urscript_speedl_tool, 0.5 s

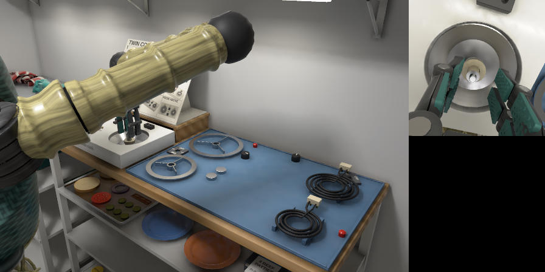R -267 494 1162, 0 100 0, 76 0 -65, 46. Base. Camera 1444, 0 41 91, 100 0 0

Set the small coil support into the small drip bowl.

speedl(in_tool([-0.003, 0.183, -0.026, 0.00, 0.00, 0.43]), a=5)
rq_move(150)
set_base([0.000, 0.000, 0.000])
